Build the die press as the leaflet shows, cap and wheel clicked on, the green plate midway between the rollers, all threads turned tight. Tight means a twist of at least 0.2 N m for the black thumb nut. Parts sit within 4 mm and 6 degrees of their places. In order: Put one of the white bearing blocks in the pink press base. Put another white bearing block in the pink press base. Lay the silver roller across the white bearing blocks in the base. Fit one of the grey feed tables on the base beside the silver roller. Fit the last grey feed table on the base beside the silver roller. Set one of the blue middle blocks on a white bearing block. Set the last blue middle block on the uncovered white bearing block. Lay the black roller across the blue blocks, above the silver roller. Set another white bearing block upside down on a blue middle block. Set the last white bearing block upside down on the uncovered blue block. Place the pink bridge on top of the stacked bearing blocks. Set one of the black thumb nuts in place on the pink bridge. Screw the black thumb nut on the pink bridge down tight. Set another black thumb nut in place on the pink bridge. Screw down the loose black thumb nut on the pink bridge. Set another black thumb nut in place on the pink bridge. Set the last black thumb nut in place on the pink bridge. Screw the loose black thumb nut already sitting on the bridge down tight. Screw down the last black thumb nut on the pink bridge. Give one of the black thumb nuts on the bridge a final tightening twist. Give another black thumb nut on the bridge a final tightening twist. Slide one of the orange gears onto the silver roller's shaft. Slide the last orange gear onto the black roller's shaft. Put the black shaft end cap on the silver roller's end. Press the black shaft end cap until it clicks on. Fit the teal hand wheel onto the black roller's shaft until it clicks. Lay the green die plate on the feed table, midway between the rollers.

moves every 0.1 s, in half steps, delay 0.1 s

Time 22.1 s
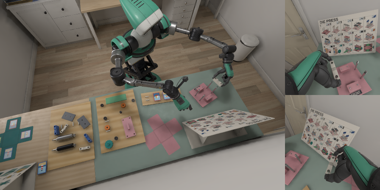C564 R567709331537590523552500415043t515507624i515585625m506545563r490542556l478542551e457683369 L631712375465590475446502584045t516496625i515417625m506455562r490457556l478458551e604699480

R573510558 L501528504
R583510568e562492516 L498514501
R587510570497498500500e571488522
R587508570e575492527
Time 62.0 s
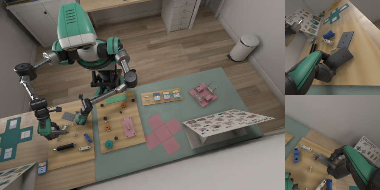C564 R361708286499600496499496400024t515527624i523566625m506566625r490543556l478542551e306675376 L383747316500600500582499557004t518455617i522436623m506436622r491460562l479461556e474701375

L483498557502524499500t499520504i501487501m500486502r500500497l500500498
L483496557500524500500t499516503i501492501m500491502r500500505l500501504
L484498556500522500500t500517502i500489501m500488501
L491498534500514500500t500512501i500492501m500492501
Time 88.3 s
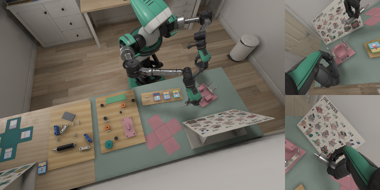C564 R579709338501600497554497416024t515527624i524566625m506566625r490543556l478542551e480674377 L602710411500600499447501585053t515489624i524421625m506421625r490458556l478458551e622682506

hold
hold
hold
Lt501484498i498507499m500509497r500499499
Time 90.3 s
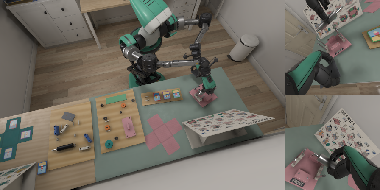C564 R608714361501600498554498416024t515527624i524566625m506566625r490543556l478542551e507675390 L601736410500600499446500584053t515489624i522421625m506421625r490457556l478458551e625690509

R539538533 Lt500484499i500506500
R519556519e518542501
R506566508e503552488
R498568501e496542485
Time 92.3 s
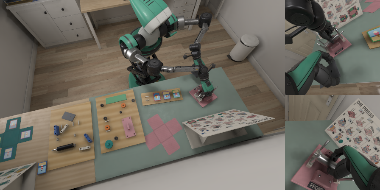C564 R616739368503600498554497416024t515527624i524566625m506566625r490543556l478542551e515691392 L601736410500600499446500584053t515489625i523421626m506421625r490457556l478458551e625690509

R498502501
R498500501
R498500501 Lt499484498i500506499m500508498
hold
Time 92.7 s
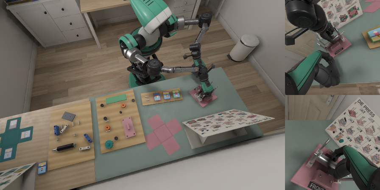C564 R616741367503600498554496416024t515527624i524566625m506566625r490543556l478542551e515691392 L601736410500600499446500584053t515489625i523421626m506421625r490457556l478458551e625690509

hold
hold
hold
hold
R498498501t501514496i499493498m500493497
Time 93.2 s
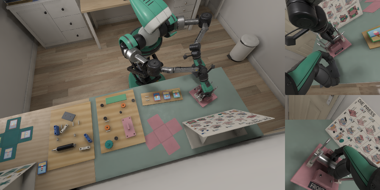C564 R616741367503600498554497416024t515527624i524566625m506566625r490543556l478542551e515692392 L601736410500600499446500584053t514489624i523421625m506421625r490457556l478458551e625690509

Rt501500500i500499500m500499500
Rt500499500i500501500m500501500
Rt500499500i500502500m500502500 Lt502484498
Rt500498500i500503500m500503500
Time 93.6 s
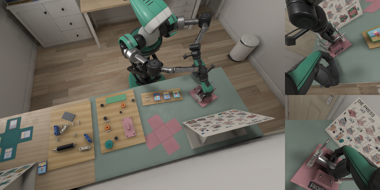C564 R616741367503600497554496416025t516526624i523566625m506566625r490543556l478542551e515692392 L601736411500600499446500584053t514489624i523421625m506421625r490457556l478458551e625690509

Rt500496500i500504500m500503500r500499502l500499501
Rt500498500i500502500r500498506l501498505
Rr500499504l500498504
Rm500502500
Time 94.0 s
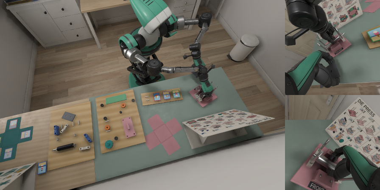C564 R616741367503600498554496416031t515523624i524570625m506569625r490541560l478540554e515692392 L601736411500600499446500584053t515489624i523421625m506421625r490457556l478458551e625690509

Rr500500502l500500502
hold
Rt499499500
Rr500500502l501500501
Rm500502501r500499501
Rr500499501
R502500499l500499501
hold
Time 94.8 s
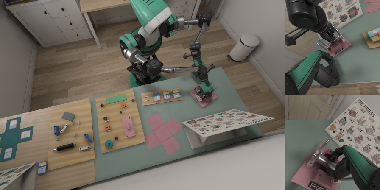C564 R615741368503600498554496416031t515524624i524570625m506570625r490541564l479540557e515692392 L601736411500600499446500584053t515489624i523421625m506421625r490457556l478458551e625690509

hold
R500494500
R500484500m500503501
R497462500m500501500
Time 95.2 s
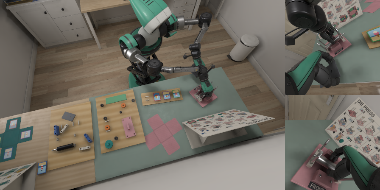C564 R616741367503600498554496416032t515523624i524570625m506570625r490540564l478539558e515692392 L601736411500600499446500584053t515489624i523421625m506421625r490457556l478458551e625690509

R496442501m500499500r500500501l501500501
R490422497500494500500r500500502
R484410492500488500500t500501500e478458491
R476410485500480500500l500500501e465456483
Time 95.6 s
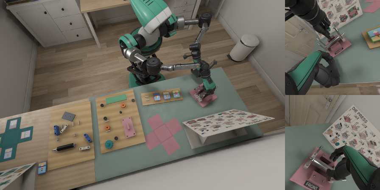C564 R614727367503600498557496418033t515523624i524570625m506571626r490540565l479539559e514687392 L601736411500600499446500584053t515489624i523421625m506421625r490457556l478458551e625690509

R470420480500474500500 L499498498
R465444476502468499500 L499492488499500498500
R461466474502466499500 L500484473498500497500
R460486473501464502500 L500474450497500492500
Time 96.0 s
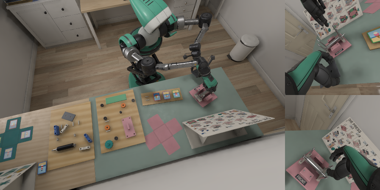C564 R608712363504600498572496431032t515524624i524570625m506570626r490540566l478539559e505680387 L601735409500600499446501584053t515489624i523421625m506421625r490457556l478458551e625690508

R459496471501462502500 L499464431494500489500
R459500471500462500500 L499456418493500490500
R457500472500462500500 L499454414492500489500
R457500472500462500500 L500454413493500488500e474476427
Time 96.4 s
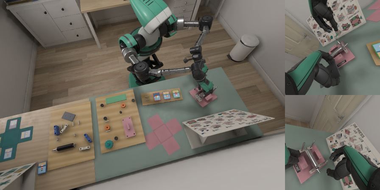C564 R600711357504600499587496450032t515524624i524570625m506570626r490540566l478539559e495683380 L602728396506600496447507584053t515489624i523421625m506421625r490457556l478458551e622687496

R457502472502462499500 L501460417493500488500e471476434
R460506473502464499500 L499480431493500490500
R461516474501466502500 L499506448494500492500
R466540478500468503500 L501538472
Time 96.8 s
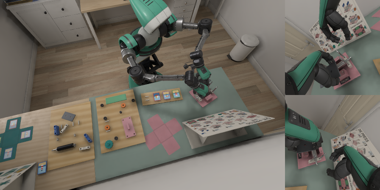C564 R590712350505600501598496479032t515524624i524570625m506570626r490540566l478539559e487688376 L602721377515599491448516584053t515489624i523421625m506421625r490457556l478458551e617683481

R471564481500472500500e477534489 L502560489
R476584485500478500500e477540489 L500564497
R480586487500482500500e482542493 L500556500
R484570489500486500500 L500538503
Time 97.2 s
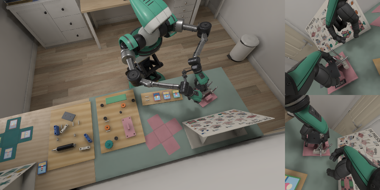C564 R584727346504600501600496499032t515524624i524570625m506570626r490540566l478539559e482695374 L602733374516598490448517584053t515489624i523421625m506421625r490457556l478458551e616688478

R491544494500492500500 L500518503
R494522499 L500508503
hold
hold
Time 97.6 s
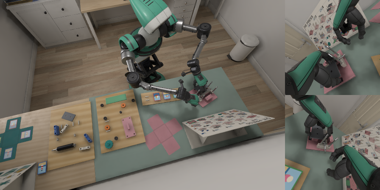C564 R582735345504600502600496504032t515524624i524570625m506570626r490540566l478539559e481701373 L602737374516598490448517583053t515489624i523421625m506421625r490457556l478458551e616691478

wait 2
L500500500
L500502500
L499504498497500500500
L499506498
L502506499
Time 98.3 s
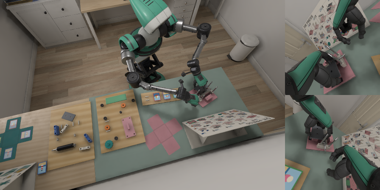C564 R582735345503600502600496504032t515524624i524570625m506570626r490540566l478539559e481701373 L603737374516598489448518583053t515489624i523421625m506421625r490457556l478458551e616691478

L503506500
L501504502
L500502500
L500502500
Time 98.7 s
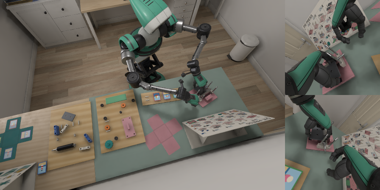C564 R582735345503600502600496504032t515524624i524570625m506570626r490540566l478539559e481701373 L603739374516598489448518583053t515489624i523421625m506421625r490457556l478458551e616692478

hold
hold
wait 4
Lt501492500i500503500m500504499
Lt500501500i500501500m500501500
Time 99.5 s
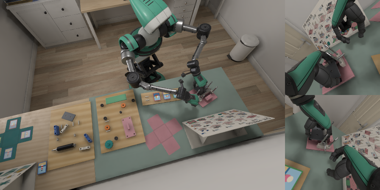C564 R582735345503600502600496504032t515524624i524570625m506570626r490540566l478539559e481701373 L603739374516598489448518583053t515489624i523421625m506421625r490457556l478458551e616692478

Li500499500m500499500
Lt500501500i500498500m500498500
Lt500501500i500497500m500498500
Lt500502500i500497500m500497500
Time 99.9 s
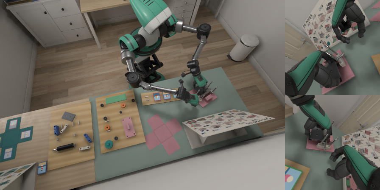C564 R582735345503600502600496504032t515524624i524570625m506570626r490540566l478539559e481701373 L603739374516598489448518583057t515491624i524419625m506419625r490457556l478458551e616692478

Lt500503500i500497500
L500500500500498500500t500501500i500496500
hold
Li500496500
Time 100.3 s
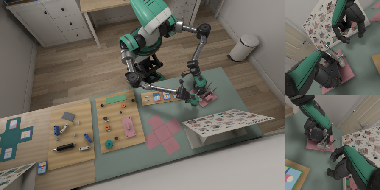C564 R582735345504600502600496504032t515524624i524570625m506570626r490540566l478539559e481701373 L603739374516598489447518583061t515493624i523418625m506417625r490457556l478458551e616692478

hold
Li500496500
Li500496500
hold
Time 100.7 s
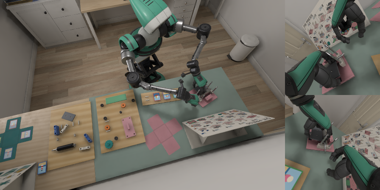C564 R582735345504600502600496504032t515524624i524570625m506570626r490540566l478539559e481701373 L603739374516598489447518583061t515493624i523417625m506417625r490457556l478458551e616692478

Li500496500
L500496500
L498490501
L497474502i500499500m500499500r500500501e498482501
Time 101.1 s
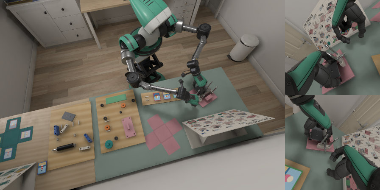C564 R582735345503600502600496504032t515524624i524570625m506570626r490540566l478539559e481701373 L603739374516598489447518583063t515493624i523413625m506417625r490457556l478458551e616692478

L492454506i500501500r500501502l500500503e499474506
L489438508t500499500i500502500r500502506l501502505e498472504
L489430508r500501504l501503506e496472501
L489436506r500501506l500502503e496474501
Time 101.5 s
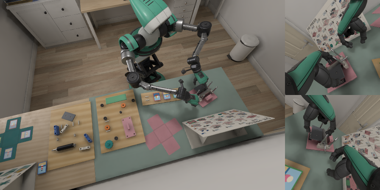C564 R582735345503600502600496504032t515524624i524570625m506570626r490540566l478539559e481701373 L601729375516598489447518583063t515493624i523414625m507416625r490459560l478459554e616688479

L491452504t500499500m500499501r500501505l500500502e496478501
L495472504l500500502
hold
Lr500500501
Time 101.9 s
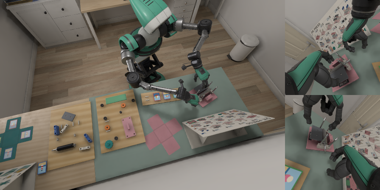C564 R582735345504600502600496504032t515524624i524570625m506570626r490540566l478539559e481701373 L600720376516598489447518583062t515492624i523415625m507415626r490460565l478460558e615683479

L500500500l500500501
hold
Ll501500501
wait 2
Li500499500m500501499
Lt500505501i498494501m499512496
Lt500512501i495486501m498530481
Lt500517499i494484499m499536463
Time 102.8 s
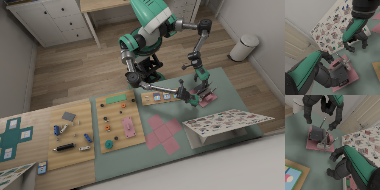C564 R582735345503600502600496504032t515524624i524570625m506570626r490540566l478539559e481701373 L600720376516598489447518583062t515492624i523414625m507416625r490460566l479461559e615683479

Lt500515498i494487497m501528460
Lm501513472
Lm501504488
Lm500501493
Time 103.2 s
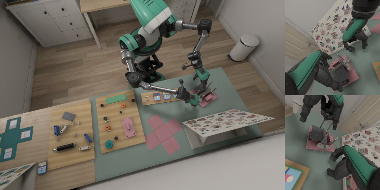C564 R582735345503600502600496504032t515524624i524570625m506570626r490540566l478539559e481701373 L600720376516598489447518583068t515510624i516399625m506455585r490460566l479461559e615683479

Lm500500495
R497496502500502500500t500494500i500506500m500505500 L503498500498498501500t500495501i499505500
R494492502500508500500t500489500i500511500m500511500 L509496498500494503500t500490501
R490486503500516500500t500484500i500516500m500516500 L518494497496484505500t500492501i500503500
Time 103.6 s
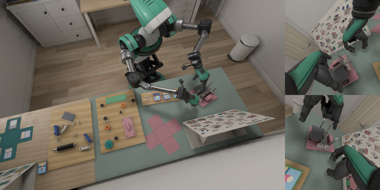C564 R582735345503600502600497503033t515523624i524571625m506571626r490540566l478539559e480701373 L600720376516598489447518582068t515511623i515399625m506457575r490460566l479461559e615683479

R484478505500526500500t500486500i500513500m500514500 L527492493495476506500t500495500i500498499
R478472507501534502500 L534490489494470509500
R476468508501538502500 L539488489494466512500i500495498
R476468508501538502500 L540488490493466510500t500495501i500497499m500500499
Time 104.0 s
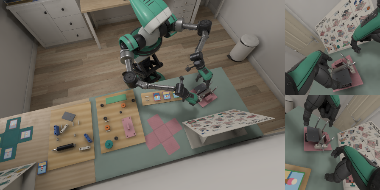C564 R579732346504600501599497489064t515507625i524587625m506587626r490540566l478539559e474698372 L605718374513598488436518574056t515503624i515406627m506457574r490460566l479461559e614683477

R477468509501538502500i500501500e474470499 L540488490493466510500t500500501i500494498m501500500
R477470509500538503500 L540488490493466510500t500501500i500496498m501500500
R478468507500538503500 L540488490493464510500i500496498m500500501
R478468507501538502500 L540490490493466510500e485492479
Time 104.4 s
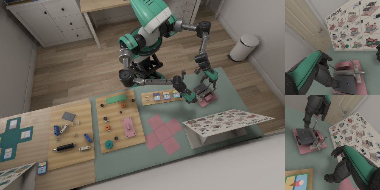C564 R574724348503600500591498458069t515505624i524588625m506589626r490540566l478539559e468692372 L614716372507599485415514552055t515501625i515406627m507457574r490460566l479461559e612683473

R476468508501538502500 L542488489493466510500
R476468508500540503500 L540488490493466510500i500496498
R476468508500540503500 L540490490493464510500t500498500i500493498
R479468508501538502500 L540490490493466510500t500492501i500499500m500500498r500500499l500500499
